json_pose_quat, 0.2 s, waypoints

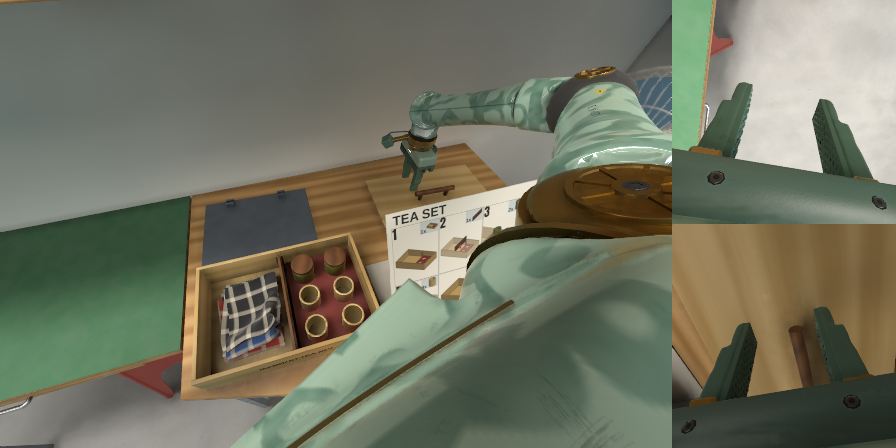R 380 -591 110, -1 -1 -100, 88 -48 0, 46. L 369 269 262, 1 1 -100, -93 37 0, 49. Base. Head -42 52. Camera 100 -51 636, 46 -41 -79, -67 -74 0
{"right": {"position": [0.380, -0.591, 0.110], "rotation": [0.000, 0.860, 0.511, -0.005], "gripper": 0.046}, "left": {"position": [0.369, 0.269, 0.262], "rotation": [0.004, -0.562, 0.827, 0.002], "gripper": 0.049}, "base": [0.000, 0.000, 0.000], "head": [-0.733, 0.908]}

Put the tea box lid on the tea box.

{"right": {"position": [0.342, -0.664, 0.090], "rotation": [0.003, 0.861, 0.509, -0.002]}, "left": {"position": [0.368, 0.269, 0.261], "rotation": [0.002, -0.565, 0.825, 0.004]}}
